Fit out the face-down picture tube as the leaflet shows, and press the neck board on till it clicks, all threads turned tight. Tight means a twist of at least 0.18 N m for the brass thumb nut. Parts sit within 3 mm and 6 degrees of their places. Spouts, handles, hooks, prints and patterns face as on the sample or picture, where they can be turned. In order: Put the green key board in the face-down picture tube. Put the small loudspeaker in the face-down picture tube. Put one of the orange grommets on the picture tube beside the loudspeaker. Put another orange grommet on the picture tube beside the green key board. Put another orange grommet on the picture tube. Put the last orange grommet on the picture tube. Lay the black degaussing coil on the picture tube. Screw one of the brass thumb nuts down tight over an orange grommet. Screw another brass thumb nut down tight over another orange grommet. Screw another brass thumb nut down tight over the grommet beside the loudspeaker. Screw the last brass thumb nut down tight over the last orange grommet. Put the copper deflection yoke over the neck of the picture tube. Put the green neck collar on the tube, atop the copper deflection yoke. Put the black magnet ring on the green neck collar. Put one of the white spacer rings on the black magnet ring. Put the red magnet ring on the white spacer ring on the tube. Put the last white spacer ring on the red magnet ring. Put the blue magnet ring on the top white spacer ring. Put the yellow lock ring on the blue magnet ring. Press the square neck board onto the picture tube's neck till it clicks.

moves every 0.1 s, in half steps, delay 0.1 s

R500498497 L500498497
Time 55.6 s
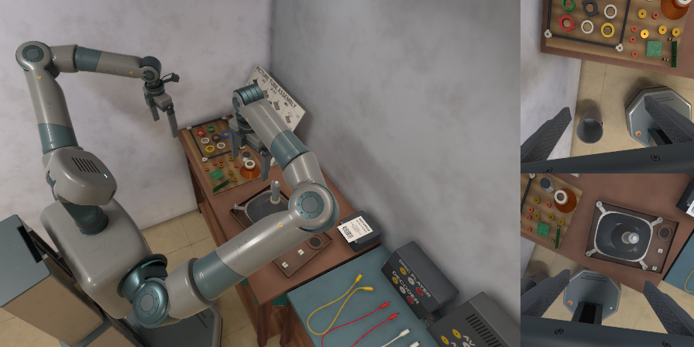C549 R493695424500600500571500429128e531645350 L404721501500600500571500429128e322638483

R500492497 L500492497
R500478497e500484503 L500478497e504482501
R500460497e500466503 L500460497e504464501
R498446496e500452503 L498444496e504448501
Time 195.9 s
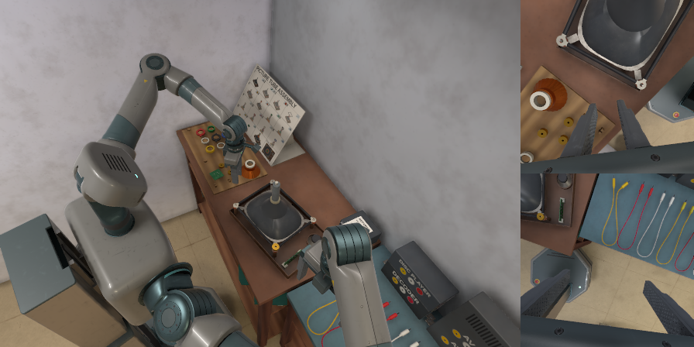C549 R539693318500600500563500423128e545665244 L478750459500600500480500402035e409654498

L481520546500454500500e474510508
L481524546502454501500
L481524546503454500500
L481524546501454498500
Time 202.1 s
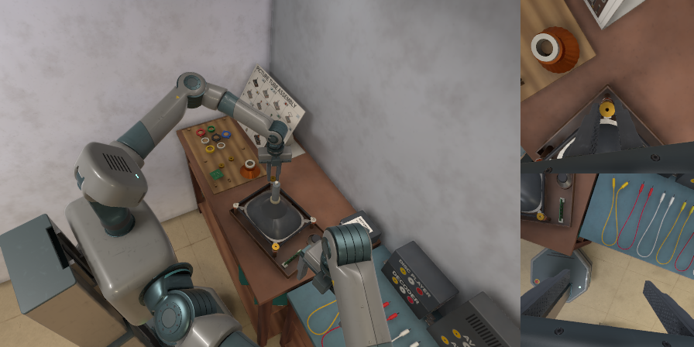C549 R539693318500600500563500423128e545665244 L516764469500600500600500508025e438666489

hold
hold
L497502500501526498500
L497502500501558498500
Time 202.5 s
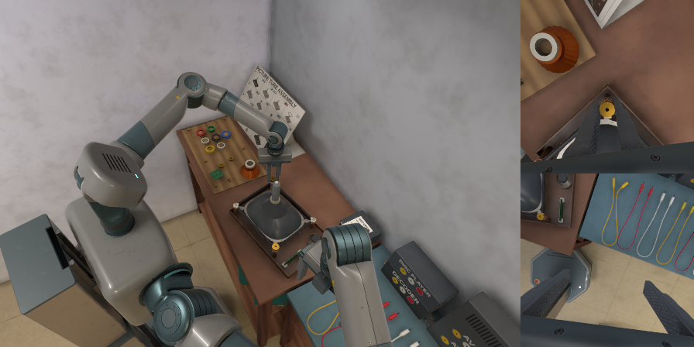C549 R539693318500600500563500423128e545665244 L516764469500600500600500505024e439666488

L497502500500594500500
L497502500500618500500e500516503
L497502500500632500500
L497502500500638500500
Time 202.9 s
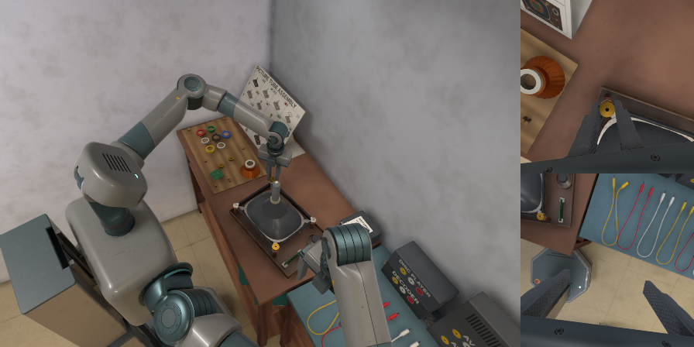C549 R539693318500600500563500423128e545665244 L516764469500600500589500454024e438668489

L497502500500638500500e495524506
L497502500498638499500e496518505
L497502500500640500500
L497502500500640500500
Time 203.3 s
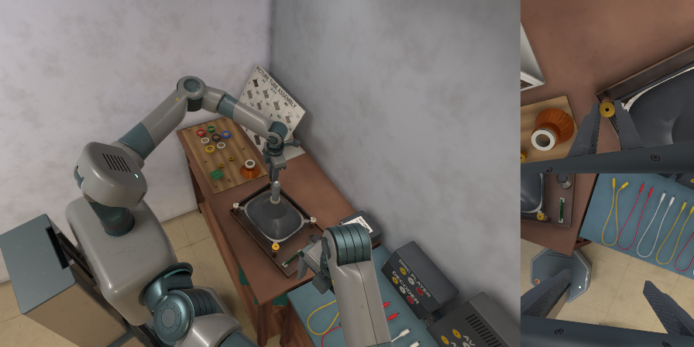C549 R539693318500600500563500423128e545665244 L516764469500600500515500401024e437671490

L497502500500640500500e500520503
L497502500500638500500
L497502500500638500500e502514501
L497502500500640500500
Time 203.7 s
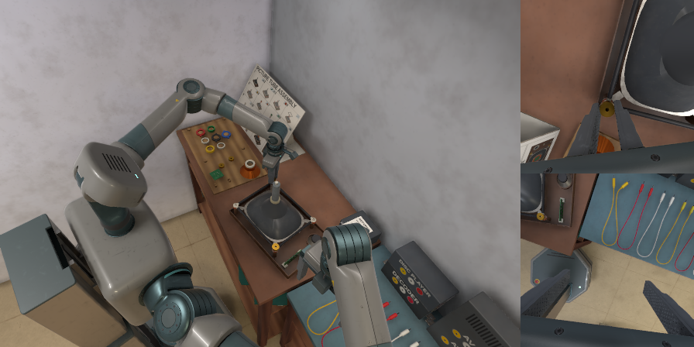C549 R539693318500600500563500423128e545665244 L516764469500600500446500416024e437673491

L497502500500640500500e502516501
L497502500500640500500
L497502500500638500500e503510500
L497502500500638500500
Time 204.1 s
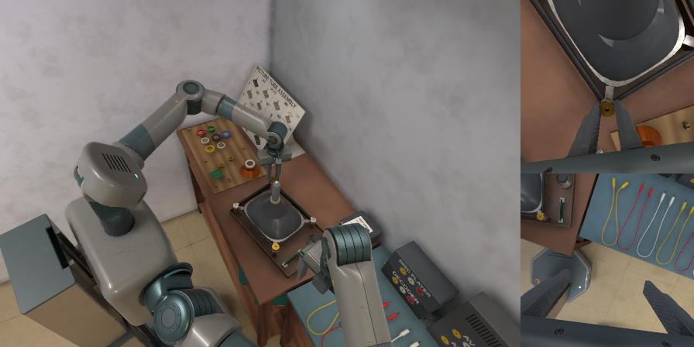C549 R539693318500600500563500423128e545665244 L516764469500600500400500494024e436676491

L497502500500640500500
L497502500500640500500e503512500
L497502500500640500500
L497502500502636501500
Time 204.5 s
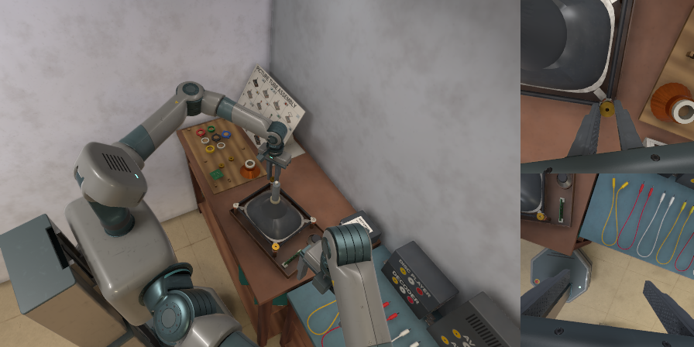C549 R539693318500600500563500423128e545665244 L516764469500600500429500570024e436677492

L497502500502620501500e504508498
L497502500502598501500
L497502500502562501500
hold
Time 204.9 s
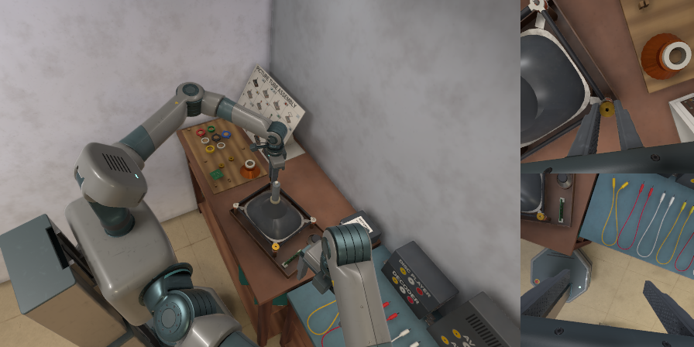C549 R539693318500600500563500423128e545665244 L516764469500600500483500598024e436678492

hold
hold
hold
L497498500500500500500
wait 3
L497500500502462501510
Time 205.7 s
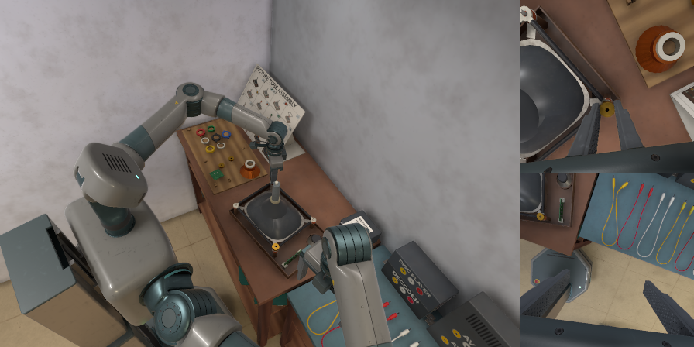C549 R539693318500600500563500422128e545665244 L516764469500600500487500599024e436678492

L497502500502424501500
L497502500500388500500e508498496
L497500500500374500500
L497498500500366500500e505492496
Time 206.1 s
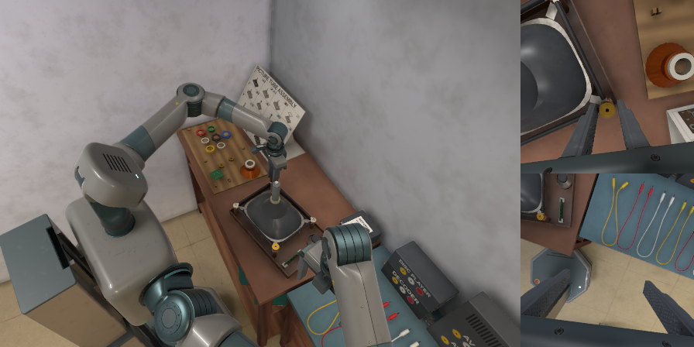C549 R539693318500600500563500423128e545665244 L516765469500600500444500583034e436678492

L497498500500364500500
L497498500500362500500e505492496
L498498499500362500500
L498498499500362500500e506486495
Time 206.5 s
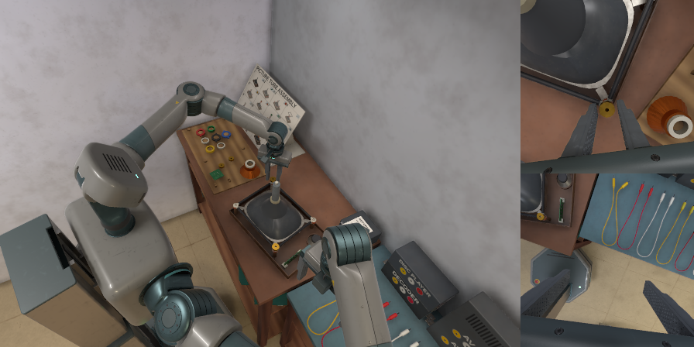C549 R539693318500600500563500423128e545665244 L516765469500600500403500525034e436677492

L498498499500362500500
L497496500500362500500
L497498500500362500500e506488495
L497498500500362500500
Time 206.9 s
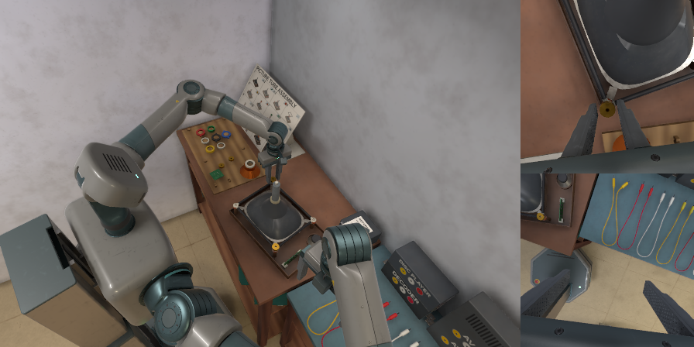C549 R539693318500600500563500423128e545665244 L516764469500600500423500437034e437674491

L497498500500362500500
L497498500500362500500e506490495
L497498500500362500500
L497498500500362500500
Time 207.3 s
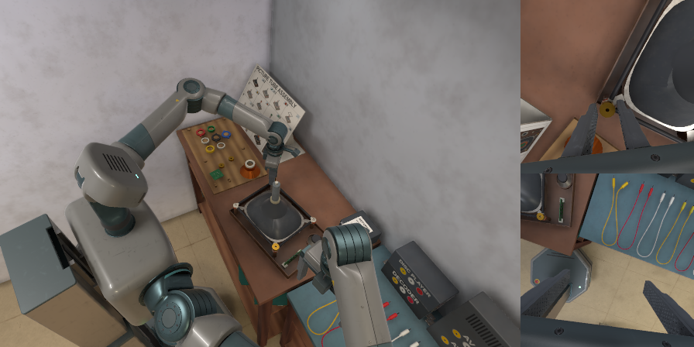C549 R539693318500600500563500423128e545665244 L516765469500600500495500400034e437672490

L497498500500362500500e506490495
L497498500500362500500
L497496500500362500500e509480492
L497498500500362500500
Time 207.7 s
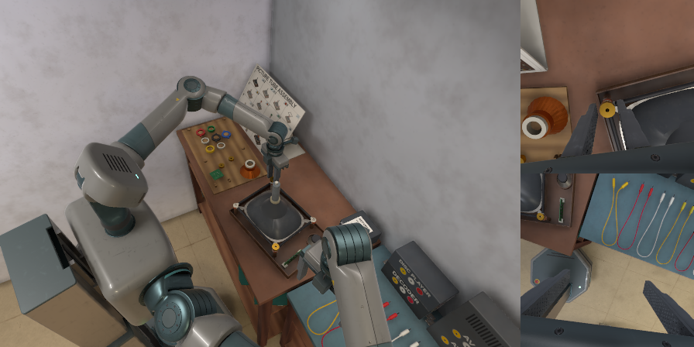C549 R539693318500600500563500423128e545665244 L516765469500600500563500422034e438670490

L498498499500362500500
L497498500500362500500e509484492
L497496500501364498500
L497496500501372498500
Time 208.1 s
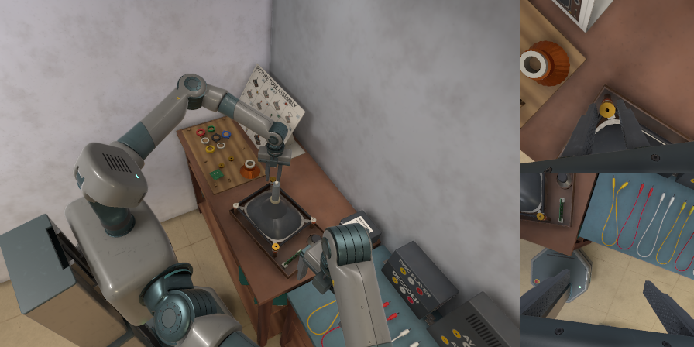C549 R539693318500600500563500423128e545665244 L516765469500600500600500494034e439667489

L496498499500386500500e510484490
L497498500500422500500
L500498500500466500484
L497500500500528500500
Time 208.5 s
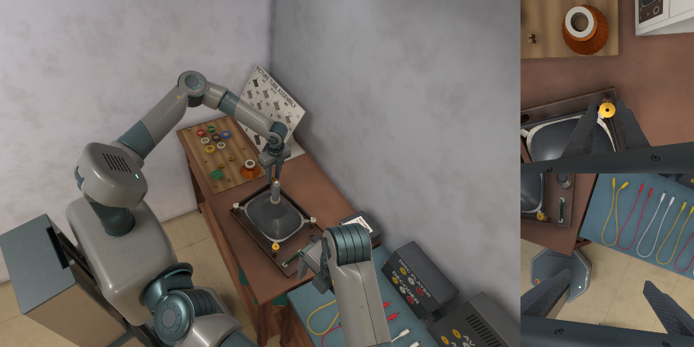C549 R539693318500600500563500422128e545665244 L516764469500600500579500562034e440663487

L497500500498578499500
L497500500498612499500e497524508
L497500500500628500500
L497500500500636500500
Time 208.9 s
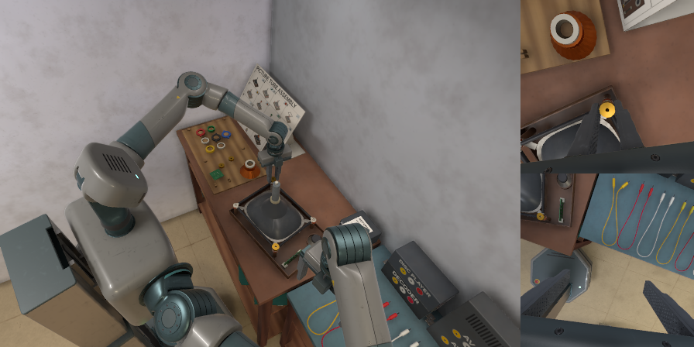C549 R539693318500600500563500423128e545665244 L516764469500600500595500531025e439665488

L497500500500638500490e498522506
L497500500500638500500
L497500500500638500500e500516503
L497500500500638500500
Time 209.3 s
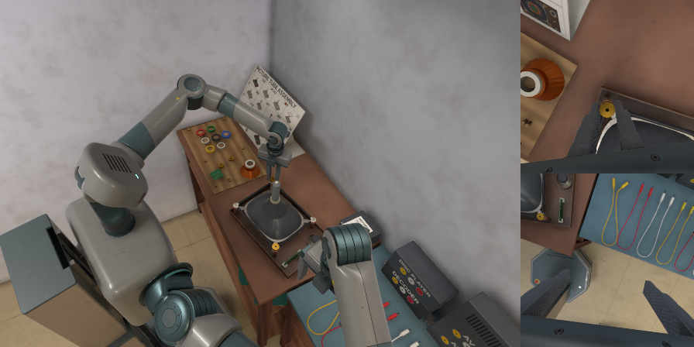C549 R539693318500600500563500423128e545665244 L516764469500600500587500451025e438668489

L497500500500638500500
L497500500500638500500e500518503
L497500500500638500500
L497500500500638500500
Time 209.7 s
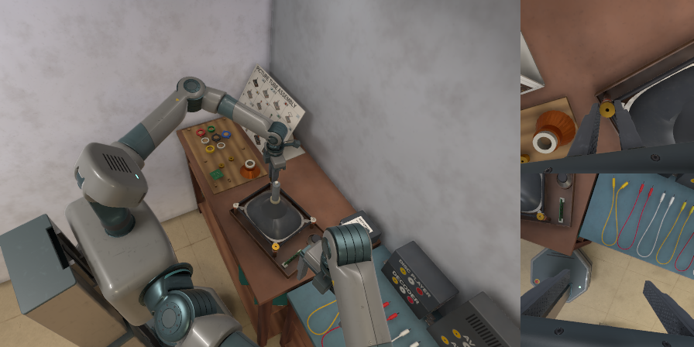C549 R539693318500600500563500422128e545665244 L516764469500600500512500401025e437672490

L497500500500638500500e502516501
L497500500500638500500
L497500500500638500500e503510500
L497500500500638500500
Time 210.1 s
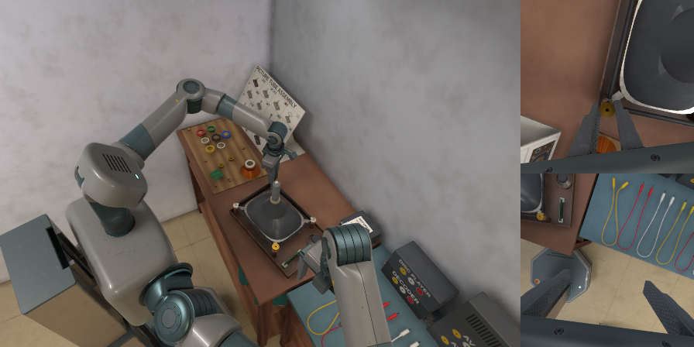C549 R539693318500600500563500423128e545665244 L516764468500600500442500418025e437674491

L496500502500638500500
L496500502500638500500e506514499
L496500502500638500500
L497500500500638500500
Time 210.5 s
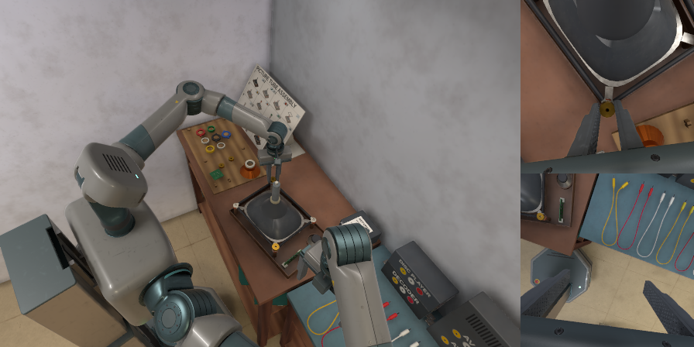C549 R539693318500600500563500423128e545665244 L516764468500600500401500488025e436676491

L497500500500638500500e507510498
L499500502500638500500
L499500502500636500500
L499500502500630500500e500510500
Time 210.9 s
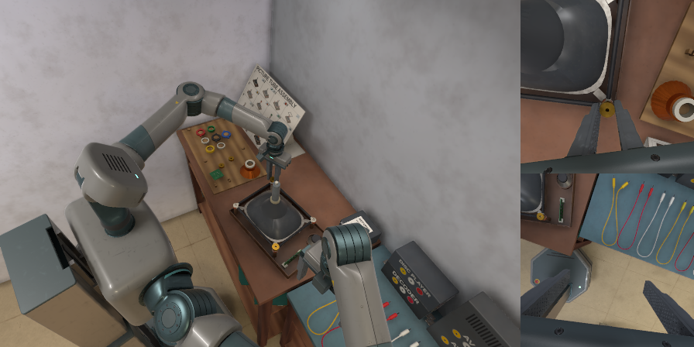C549 R539693318500600500563500423128e545665244 L516764468500600500424500565025e436677492

L499500502500618500500
L499500502500582500500
hold
hold
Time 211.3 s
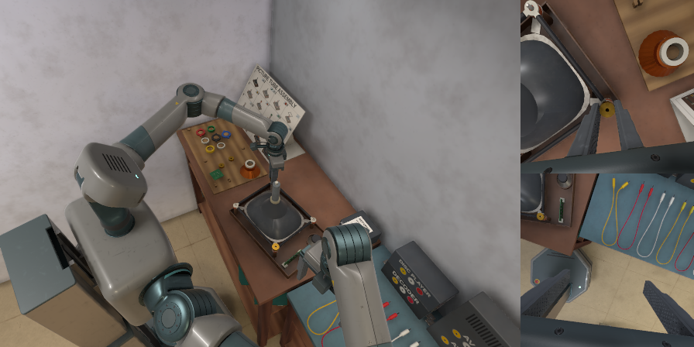C549 R539693318500600500563500423128e545665244 L516764468500600500485500599025e436679492

hold
hold
L499500502501458498510
L499500502501418498509e501494498
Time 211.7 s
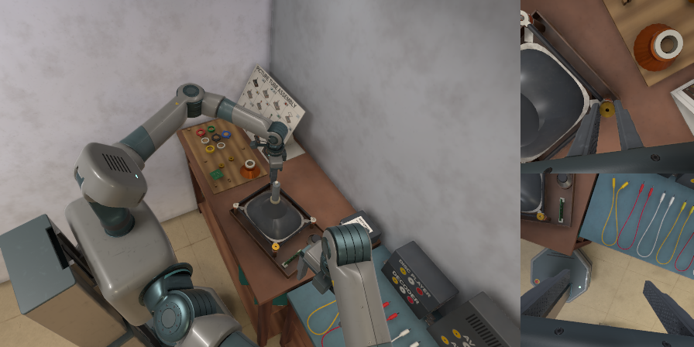C549 R539693318500600500563500423128e545665244 L516764468500600500490500599025e436679492

L497500500500382500500
L498496499500370500500e509488494
L497496498500364500500
L498498499500364500500
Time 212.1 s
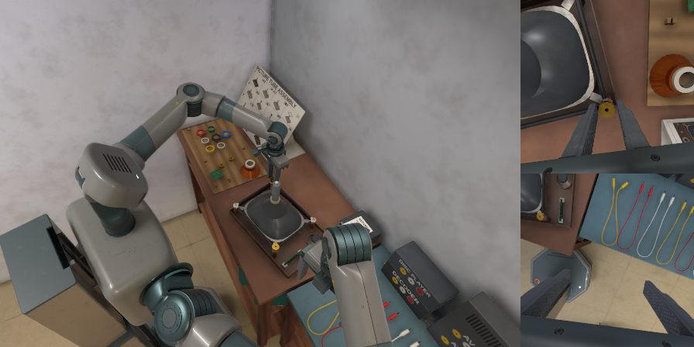C549 R539693318500600500563500422128e545665244 L516765469500600500429500571034e436677492

L496500499500362500500e505492496
L497500500500362500500
L497498500500362500500
L497496500500362500500e505492496
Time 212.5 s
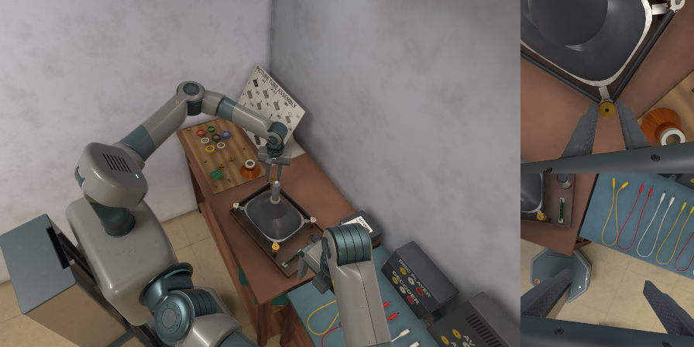C549 R539693318500600500563500423128e545665244 L516765469500600500400500506034e436676491

L497498500500362500500
L497498500500362500500e506486495
L498498499500362500500
L498498499500362500500
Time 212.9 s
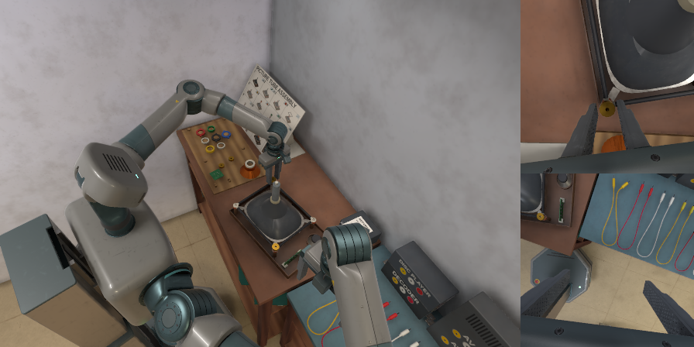C549 R539693318500600500563500423128e545665244 L516765469500600500429500430034e436675491

L497498500500362500500e506490495
L497498500500362500500
L497498500500362500500e508484493
L497498500500362500500
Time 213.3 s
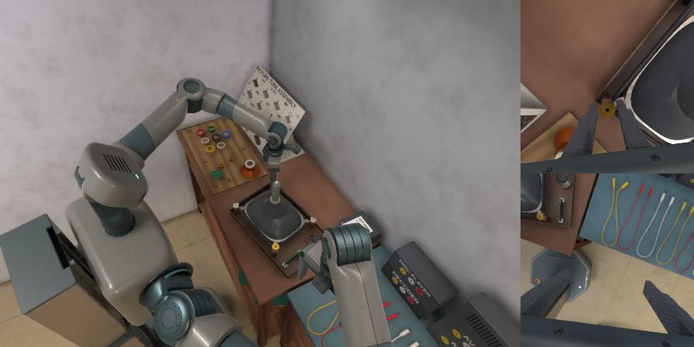C549 R539693318500600500563500423128e545665244 L516765469500600500504500400034e437672490

L497498500500362500500
L497498500500362500500e508486493
L497498500500362500500
L498498499500364500500
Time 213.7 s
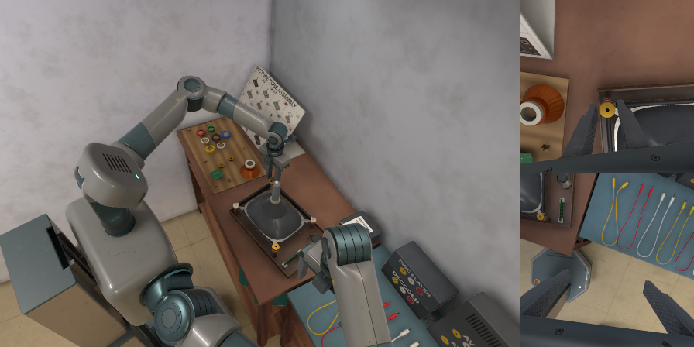C549 R539693318500600500563500423128e545665244 L516765469500600500577500436034e438670490

L497498500500364500500e509486492
L497498500501364498500
L497498500501368498500e510480490
L497498500500380500500
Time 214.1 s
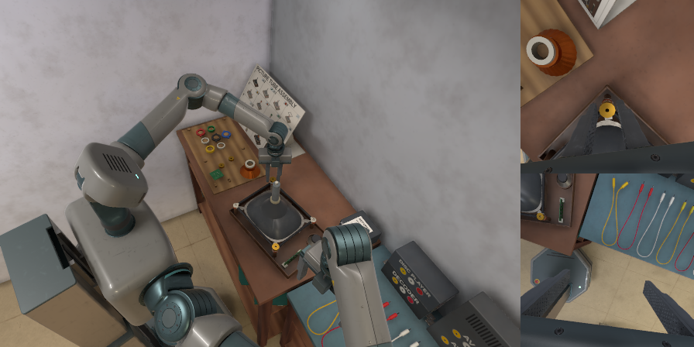C549 R539693318500600500563500422128e545665244 L516765469500600500597500523034e439666488

L497498500500418500500
L497498500498464499485
L497498500498526499500
L497498500500576500500e500514503
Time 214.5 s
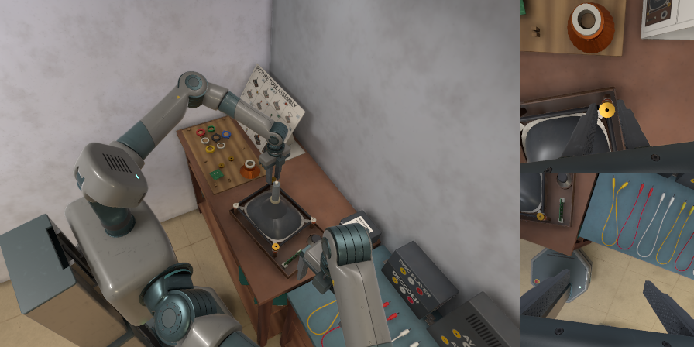C549 R539693318500600500563500423128e545665244 L516765469499600500578500563026e440664488

L497498500500612500500
L497498500500630500500e499518504
L497498500500636500490
L497498500500638500500e499520504
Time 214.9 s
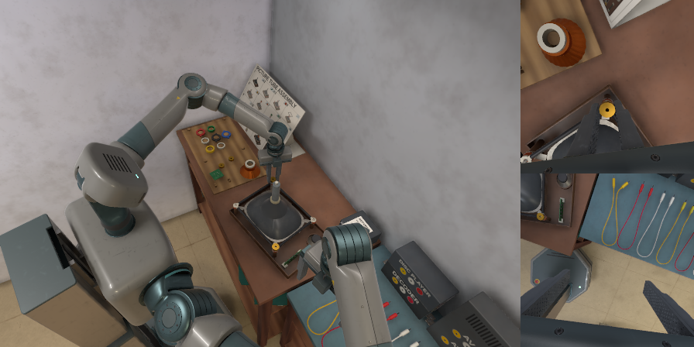C549 R539693318500600500563500423128e545665244 L516765469500600500600500502026e438668489

L497498500500638500500
L497498500500638500500e500518503
L497498500500638500500
L497498500500638500500e500518503
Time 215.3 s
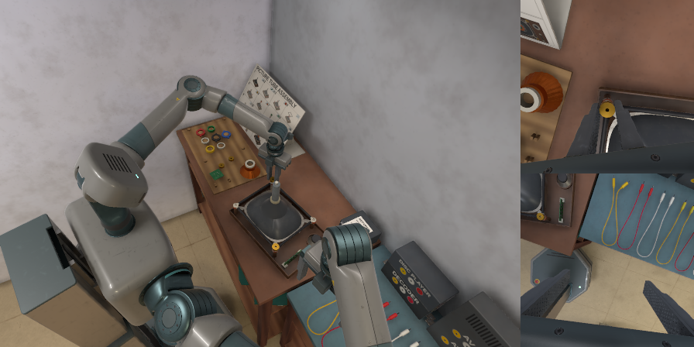C549 R539693318500600500563500422128e545665244 L516765469500600500576500434026e438670490

L497498500500638500500
L497498500500636500500e502514501
L497498500500636500500
L497500500500638500500e506512499
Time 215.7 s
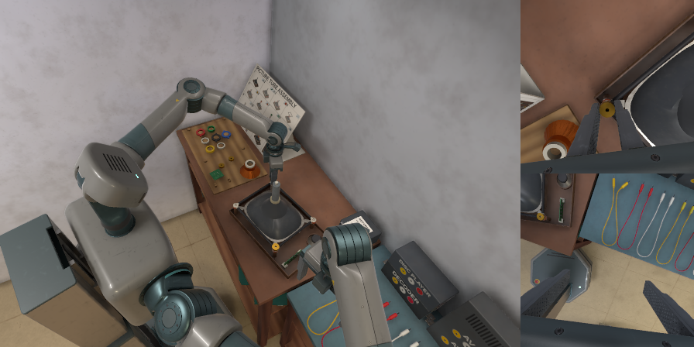C549 R539693318500600500563500423128e545665244 L516765469500600500492500400026e437673491

L497500500500638500500
L497500500500638500500
L497500500500638500500e506514499
L497500500500638500500
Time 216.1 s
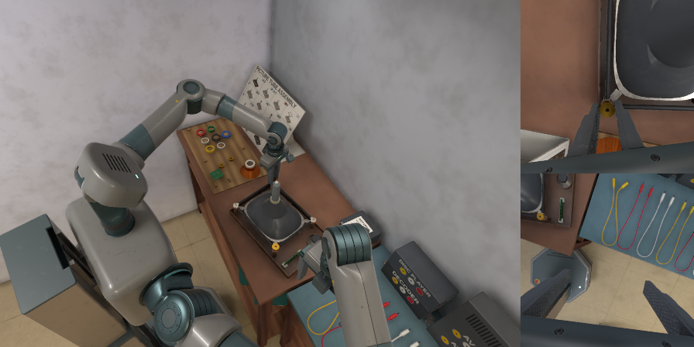C549 R539693318500600500563500423128e545665244 L516765468500600500428500431026e436675491

L497500500500638500500
L497500500500638500500e503512500
L497500500500638500500
L497500500500638500500
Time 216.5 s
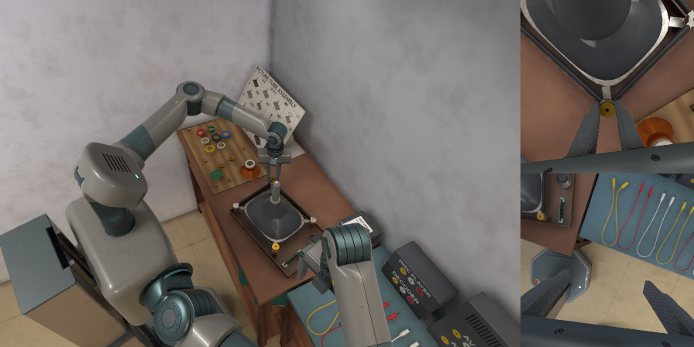C549 R539693318500600500563500423128e545665244 L516765468500600500400500507026e436677492

L497500500500638500500e507510498
L497500500500636500500
L497500500500632500500
L497500500500618500500e504506498
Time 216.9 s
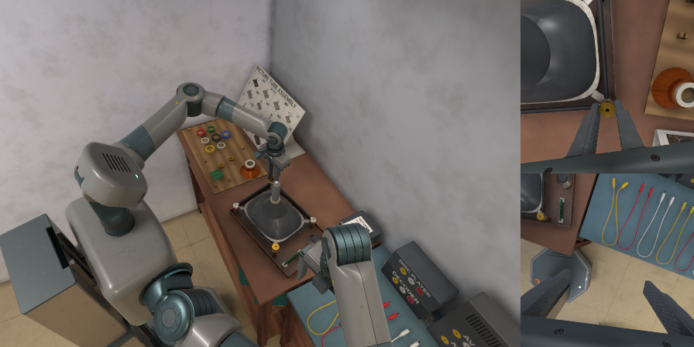C549 R539693318500600500563500423128e545665244 L516765468500600500438500579026e436678492

L497500500500582500500
hold
hold
hold
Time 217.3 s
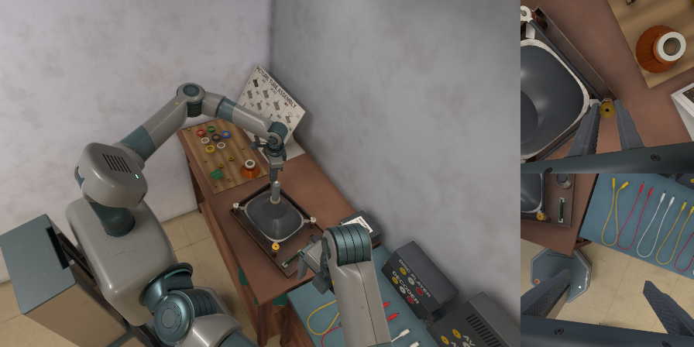C549 R539693318500600500563500422128e545665244 L516765469500600500489500599026e436679492

hold
L497500500500460500510
L497500500500418500508
L497500500500384500500e504500498
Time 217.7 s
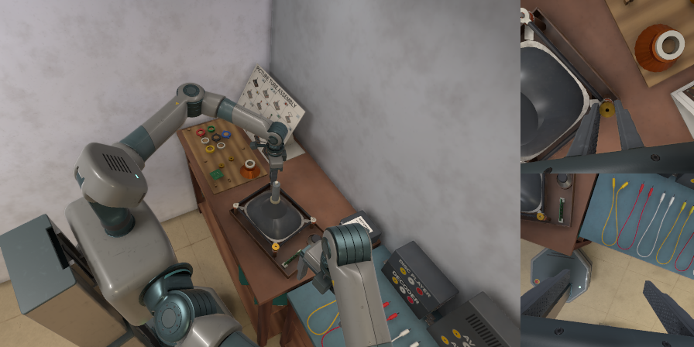C549 R539693318500600500563500422128e545665244 L516765469500600500485500599028e436679492

L497496500500370500500
L498496499500364500500e505492496
L498496499500362500500
L497498500502362501500e506488495
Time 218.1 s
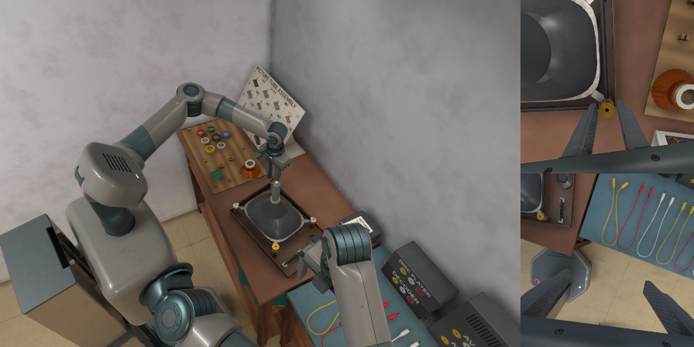C549 R539693318500600500563500423128e545665244 L516765469500600499416500554034e436678492

L497498500502362501500
L497498500500364500500
L498498499501362498500e505492496
L497498500500362500500
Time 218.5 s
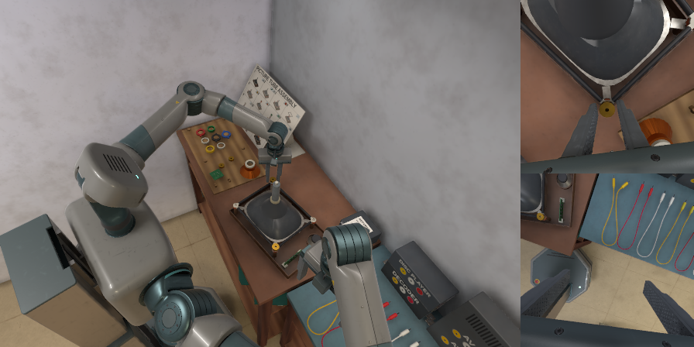C549 R539693318500600500563500422128e545665244 L516765469500600500401500484034e436676491

L497498500500362500500e506486495
L497498500500362500500
L498498499500362500500
L497498500500362500500e506488495
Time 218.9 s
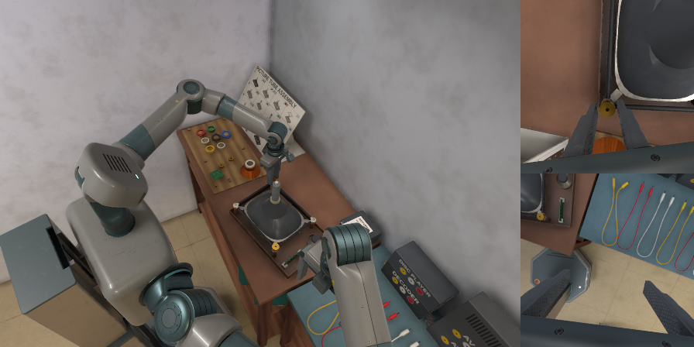C549 R539693318500600500563500423128e545665244 L516765469500600500445500416034e437674491

L497498500500362500500
L497496500500362500500
L497498500500362500500e508486493
L497498500500362500500
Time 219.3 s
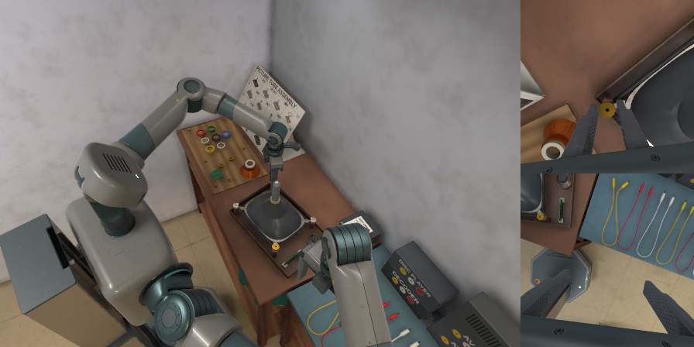C549 R539693318500600500563500423128e545665244 L516765469500600500525500403034e437672490

L497498500500362500500
L497498500500364500500e508488493
L498498499501364498500
L498498499501362498500e509482492
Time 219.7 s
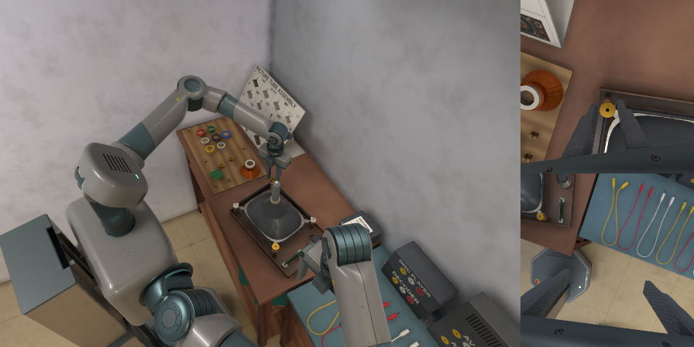C549 R539693318500600500563500422128e545665244 L516765469500600500589500454034e438669489

L497498500500362500500
L497496500498368499500e509482492
L497498500498382499500
L497498500500420500500
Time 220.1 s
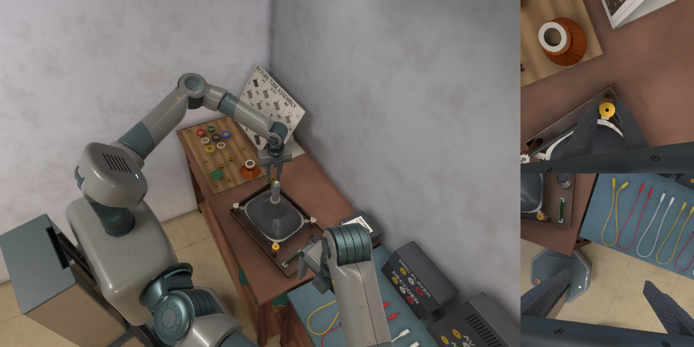C549 R539693318500600500563500423128e545665244 L516765469500600500594500534034e439666488

L497498500500466500485
L497498500500528500500
L497498500501576498500
L497498500500612500500e496516505
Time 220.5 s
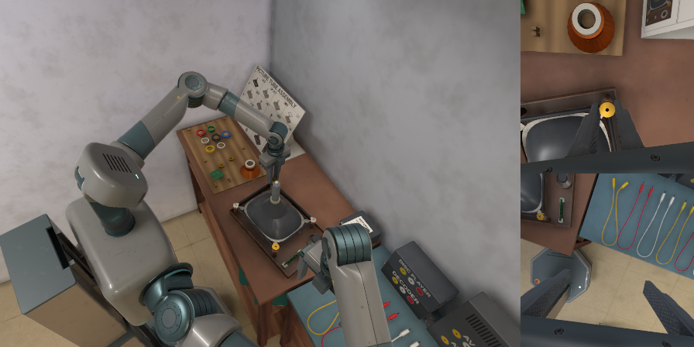C549 R539693318500600500563500423128e545665244 L516765469500600500581500559025e439665488

L497498500500628500500
L497498500500636500490
L497498500500638500500e499520504
L497498500500638500500
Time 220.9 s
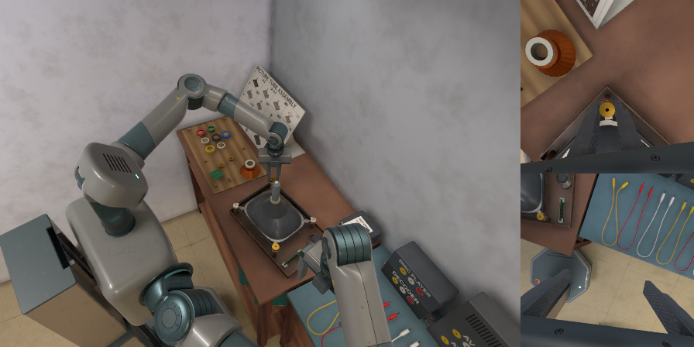C549 R539693318500600500563500423128e545665244 L516765469500600500600500491025e438668489

L497498500500638500500e500516503
L497498500500638500500
L497498500500638500500e500518503
L497498500500638500500
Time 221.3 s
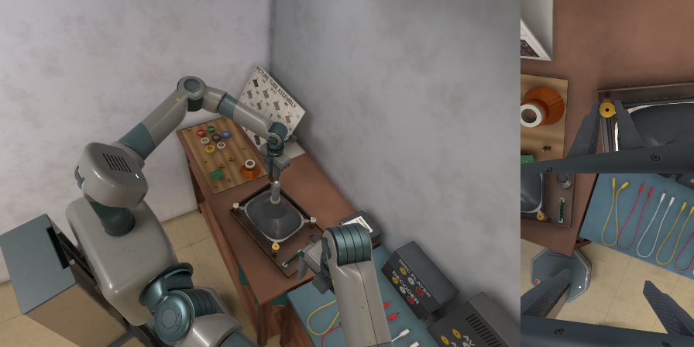C549 R539693318500600500563500423128e545665244 L516765469500600500551500414025e437672490

L497498500500636500500e502514501
L497498500500638500500
L497498500500638500500e499512502
L497498500500638500500
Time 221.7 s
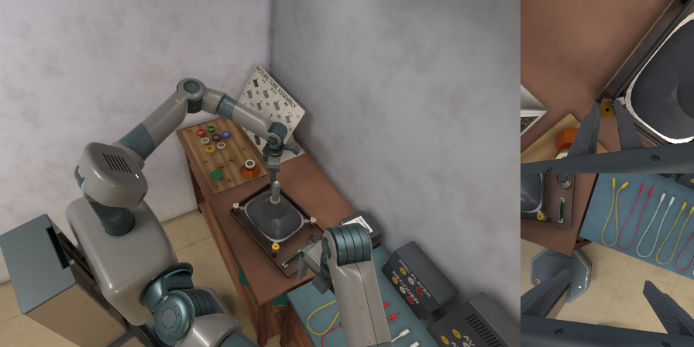C549 R539693318500600500563500423128e545665244 L516765469500600500482500402025e437673491

L497498500500638500500e503510500
L497498500500638500500
L497498500500638500500
L497500500500638500500e506514499
